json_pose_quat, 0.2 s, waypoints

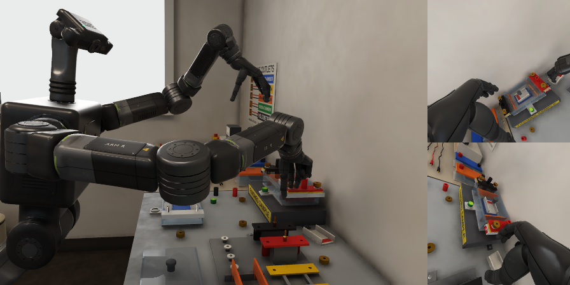R 659 -78 147, 5 5 -100, 63 77 7, 66, tips 15 6 125, 23 87 125, 6 87 125, -10 40 66, -21 39 60. L 587 145 386, 0 0 -100, -100 0 0, 96, tips 15 12 123, 21 -106 124, 4 -106 125, -13 -107 122, -28 -104 102. Base. Camera 326 -903 442, 13 97 -19, 99 -13 3
{"right": {"position": [0.659, -0.078, 0.147], "rotation": [0.013, 0.335, 0.942, 0.033], "gripper": 0.066, "thumb": [0.015, 0.006, 0.125], "index": [0.023, 0.087, 0.125], "middle": [0.006, 0.087, 0.125], "ring": [-0.010, 0.040, 0.066], "little": [-0.021, 0.039, 0.060]}, "left": {"position": [0.587, 0.145, 0.386], "rotation": [0.000, -0.707, 0.707, 0.000], "gripper": 0.096, "thumb": [0.015, 0.012, 0.123], "index": [0.021, -0.106, 0.124], "middle": [0.004, -0.106, 0.125], "ring": [-0.013, -0.107, 0.122], "little": [-0.028, -0.104, 0.102]}, "base": [0.000, 0.000, 0.000]}

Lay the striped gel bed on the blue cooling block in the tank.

{"right": {"position": [0.685, -0.082, 0.145], "rotation": [0.016, 0.416, 0.909, 0.036], "middle": [0.006, 0.087, 0.126], "ring": [-0.010, 0.040, 0.067]}, "left": {"rotation": [0.000, -0.707, 0.707, -0.001]}}
